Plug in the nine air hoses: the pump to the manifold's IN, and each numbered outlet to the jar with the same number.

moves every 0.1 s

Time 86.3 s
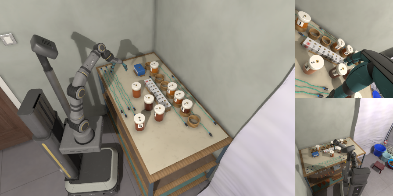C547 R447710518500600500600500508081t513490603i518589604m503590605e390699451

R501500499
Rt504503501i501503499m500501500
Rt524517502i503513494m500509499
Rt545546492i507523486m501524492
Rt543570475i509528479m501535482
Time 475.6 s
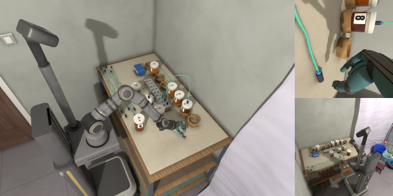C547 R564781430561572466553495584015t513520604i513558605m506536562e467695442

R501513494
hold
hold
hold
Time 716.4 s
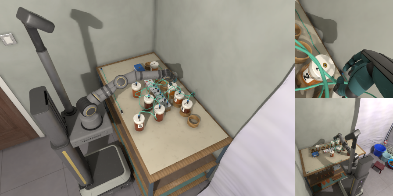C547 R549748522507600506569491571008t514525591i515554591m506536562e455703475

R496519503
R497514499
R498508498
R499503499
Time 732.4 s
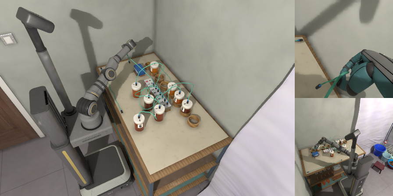C547 R452725596504595532442476578000t514535591i516542592m506538553e432703495

hold
hold
hold
hold
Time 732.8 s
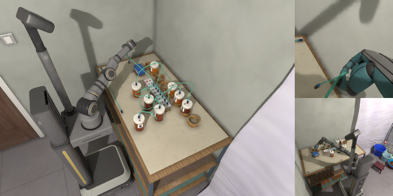C547 R452725596504595532442476578000t514535591i516542592m506538553e432703495

hold
hold
hold
hold
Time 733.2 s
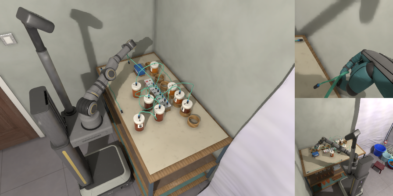C547 R452725596504595532442476578000t514535591i516542592m506538553e432703495

hold
hold
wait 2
R498502499500500500500
R496506499499499500500
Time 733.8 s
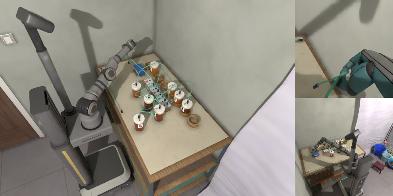C547 R452725596504595532442476578000t514535591i516542592m506538553e431703495

R492512500
R490518502498498500500
R487525505497498500500
R485530506496497500500
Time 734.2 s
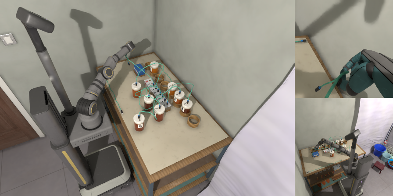C547 R449731597503595530441478577000t514535591i516542592m506538553e428702496

R483532506496497500500
R483532504496497500500
R486531501496497499500
R493529497495497499500
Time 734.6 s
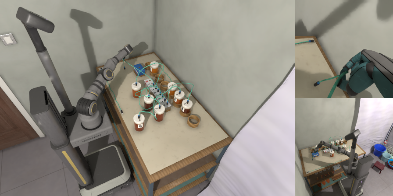C547 R443742599502597525438482576000t514535591i516542592m506538553e426707499

R499525492495497499500
R505521487495498499500
R505519480496498499500
R503521475496498499500
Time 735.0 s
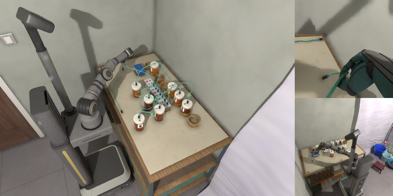C547 R444750595503598520436487575000t514535591i516542592m506538553e424706499

R500525473495498499500
R499529476495498498500
R499532480494498498500
R500534483495498498500
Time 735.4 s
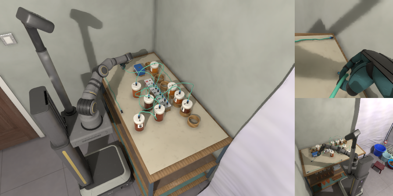C547 R443760587504599515433492574000t514535591i516542592m506538553e418700499

R500534484495498499500
R499534485495498499500
R499530486495499499500
R499526488496499499500
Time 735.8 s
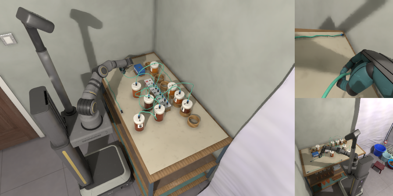C547 R443772582505599509432497573000t514535591i516542592m506538553e417702500

R500519491
R500513493498499499500
R500507496
hold
